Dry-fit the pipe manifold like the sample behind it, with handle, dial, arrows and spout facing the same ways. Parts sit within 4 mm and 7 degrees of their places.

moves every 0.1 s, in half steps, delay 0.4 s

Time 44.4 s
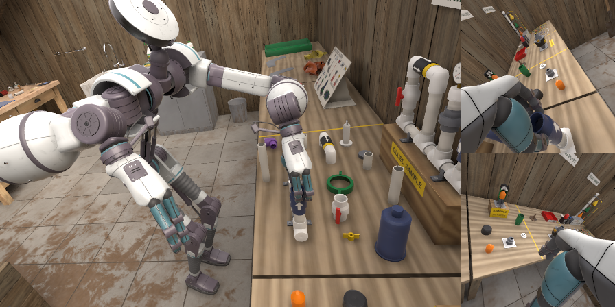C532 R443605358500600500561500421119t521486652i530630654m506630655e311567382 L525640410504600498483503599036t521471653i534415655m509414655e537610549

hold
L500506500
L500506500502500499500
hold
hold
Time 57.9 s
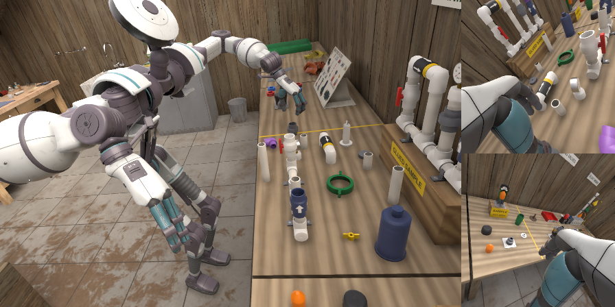C532 R443605358500600500561500421119t521486652i530630654m506630655e311567382 L550648575500600500425500566066t521485653i534399654m509399655e467568686

hold
L500498500
L498504501t500498500i500502500m500502500
L498528505t500495500i500505500m500505500
L496554506t500491500i500509500m500508500
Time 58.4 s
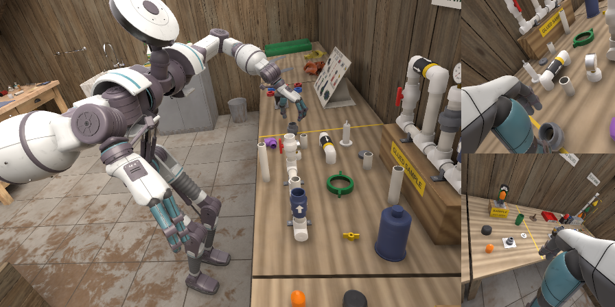C532 R443605358500600500561500421119t521486652i530630654m506630655e311567382 L551661583500600500417500555066t521485653i534399654m509399655e466569686

L498562505t500489500i500510500m500510500
L499552503t500489500i500511500m500511500
L500530500t500490500i500506500m500510500
Lt500497500i500505500m500505500
Lt500499499i499501500m500501500
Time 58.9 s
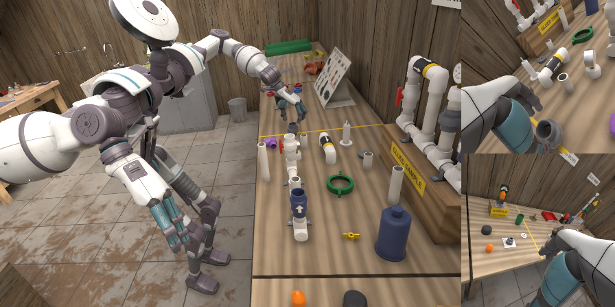C532 R443605358500600500561500421119t521486652i530630654m506630655e311567382 L551666584500600500417500555056t521480654i534404655m509404655e467570686

Lt501492498i499504499m500502499
Lt501485496i499506498m500505498
Lt501483496i499507498m499506498
Li499508498m499507498
Li499509498
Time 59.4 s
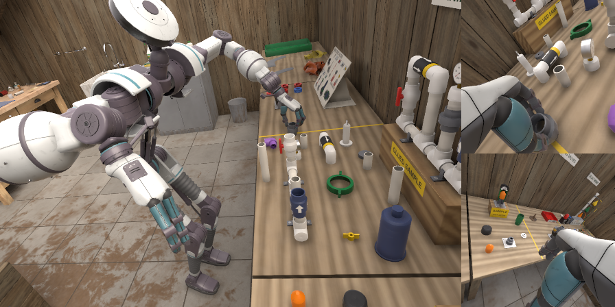C532 R443605358500600500561500421119t521486652i530630654m506630655e311567382 L550673584500600500417500555038t521472653i534414655m509415654e469572685

hold
Lm500507498
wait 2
L500464500500502500500
L501426497500504500500
L501398485500508500500
L498398468500514500500
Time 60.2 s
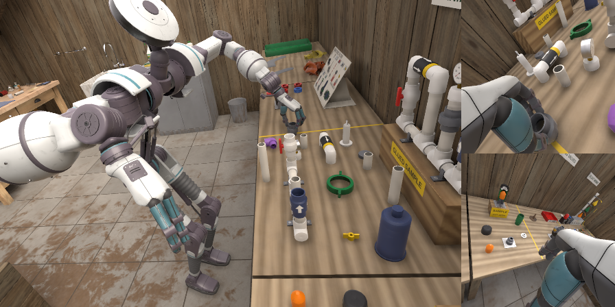C532 R443605358500600500561500421119t521486652i530630654m506630655e311567382 L551673584500600500417500555035t521470653i534414654m509415654e469572685

L503408441500516500500
L511428418500514500500
L522450401500514500500
L528462397500514500500
L526470391498516501500e594566450
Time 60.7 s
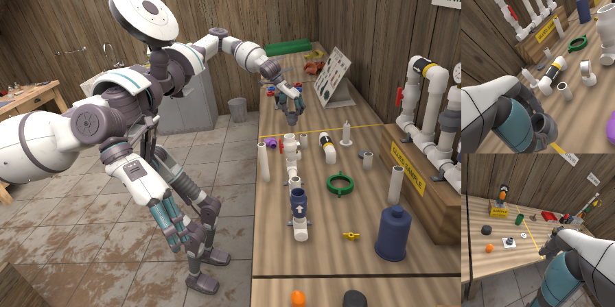C532 R443605358500600500561500421119t521486652i530630654m506630655e312567382 L550651578501600500422500562035t521470653i534414654m509415654e467568686

L521472389498516501500
L515476389500514500500
L510482389499514498500
L510482387499514498500
L507482386499516498500e587542415
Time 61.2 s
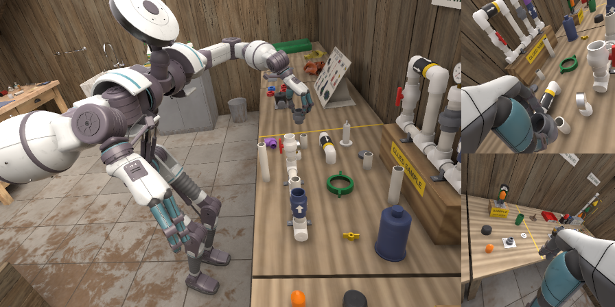C532 R443605358500600500561500421119t521486652i530630654m506630655e312567382 L556642554500600500430500571035t521470653i534414654m509415654e484581678

L505482386499516498500e583534410
L501482386499514498500e577526410
L495480388499514498500e571526406
L491480388499514498500e566522404
L486480387500516500500
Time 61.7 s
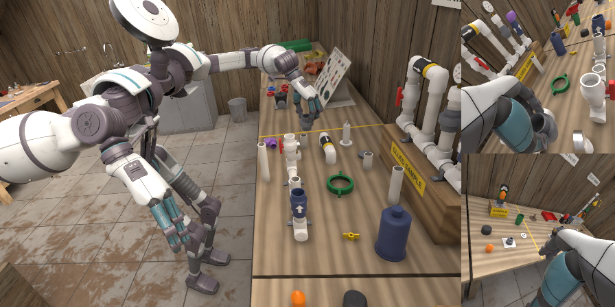C532 R443605358500600500561500421119t521486652i530630654m506630655e312567382 L558637525501600500440501580035t521470653i534414654m509415654e507595658

L482480387498516501500
L474480390497514499500
L471480393499514498500e545502401
L463478394499514498500
L459478396497514499500
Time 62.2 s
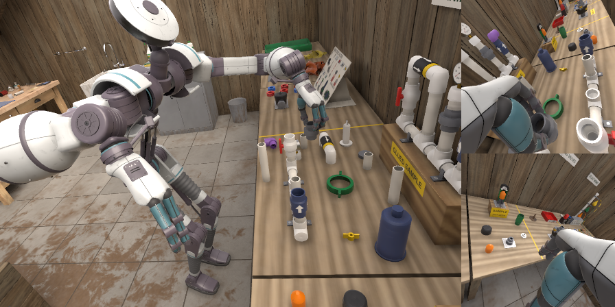C532 R443605358500600500561500421119t521486652i530630654m506630655e312567382 L556632496501600500451500587035t521470653i534414654m509415654e525601633

L453480396498516501500
L452478399500516500500
L444478401499514498500e522490401
L440480407497514499500e518488407
L435480410497514499500e513490407
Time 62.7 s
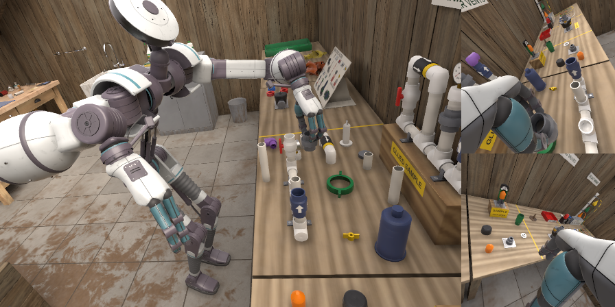C532 R443605358500600500561500421119t521486652i530630654m506630655e312567382 L547627469501600499462501593035t521470653i534414654m509415654e536603607

L439486414500514500500e508496409
L458502431500512500500e502502428
L479526452498510501500e497514458
L493530477
hold
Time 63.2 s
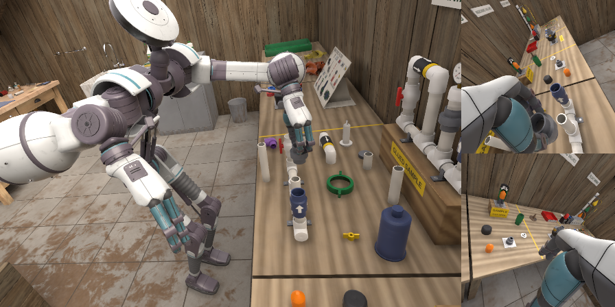C532 R443605358500600500561500421119t521486652i530630654m506630655e312567382 L531622444502600499475502597035t521470653i534414654m509415654e542601582

hold
hold
L504522499
L505542496499500503500
L504544499
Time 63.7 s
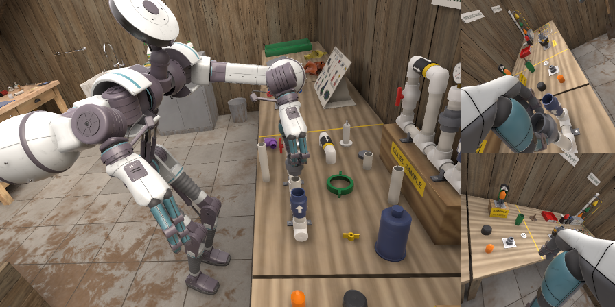C532 R443605358500600500561500421119t521486652i530630654m506630655e311567382 L527625436501600498480502598035t521470653i534414654m509415654e541603571

L502526499
L500514500500500500500t500485497m500508497
L498512501
L498514501
L500518500
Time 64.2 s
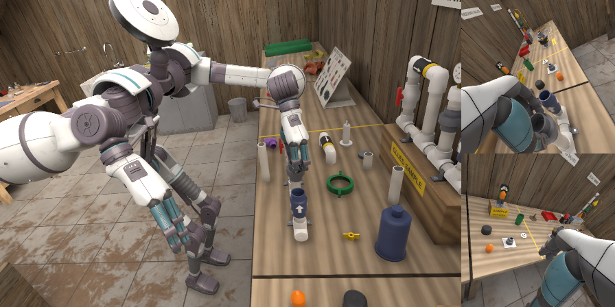C532 R443605358500600500561500421119t521486652i530630654m506630655e311567382 L528632435500600498480502598035t521470653i534414654m509415654e540607572

hold
hold
hold
L500504500
L500494500
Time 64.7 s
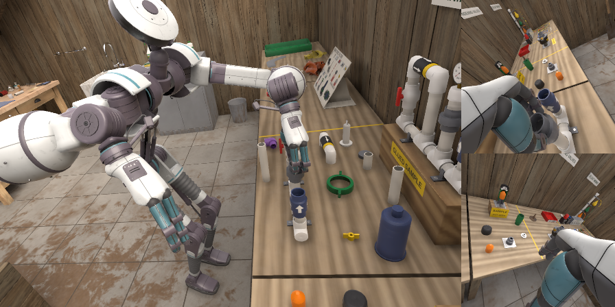C532 R443605358500600500561500421119t521486652i530630654m506630655e311567382 L528633435500600498480502598035t520470653i534414654m509415654e540608572

L499494498
L497496497
L497500499t503485497
L498506501
L500512500
